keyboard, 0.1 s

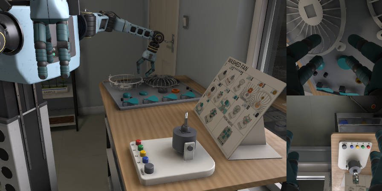R -173 112 487, 0 100 0, -25 0 97, 112, tips 19 -66 131, 19 66 131, -19 66 131, -19 -66 131. L 3 377 1426, -36 93 -6, 93 36 4, 36, tips 19 26 131, 19 -26 131, -19 -26 131, -19 26 131. Base. Camera 483, 0 34 94, 100 -1 0

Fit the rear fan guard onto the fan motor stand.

L> f2 w4
